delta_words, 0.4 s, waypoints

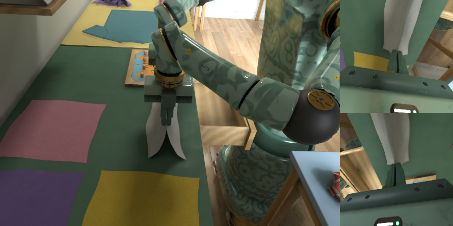R 12 441 661, -1 100 0, -100 -1 -2, 2. L 14 441 490, -1 100 -1, 100 1 3, 2. Base. Camera 1307, 3 65 76, 100 -5 0

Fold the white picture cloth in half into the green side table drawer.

R up 26 away 1 tipaway 0 close 1 L up 24 open 1 B500500500
